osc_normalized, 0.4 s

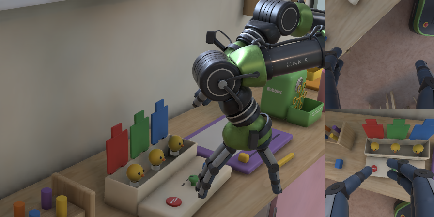R 639 11 272, 52 -19 -83, -46 -89 -9, 25, tips 0 -22 146, 12 20 147, -12 20 147. L 600 221 173, 0 0 -100, -100 0 0, 126, tips 0 75 145, 12 -74 147, -12 -74 147. Camera 910 1084 688, -16 -91 -38, -99 14 7

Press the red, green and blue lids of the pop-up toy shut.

[0.000, 0.000, 0.000, 0.000, 0.000, 0.000, 0.60, 0.000, 0.000, 0.000, 0.000, 0.000, 0.000, 0.000, 0.000, 0.000, 0.001, 0.000, -0.238, 0.000, 0.000, 0.000, -1.00, 0.000, 0.000, 0.000, 0.000, 0.000, 0.000, 0.000, 0.000, 0.000]
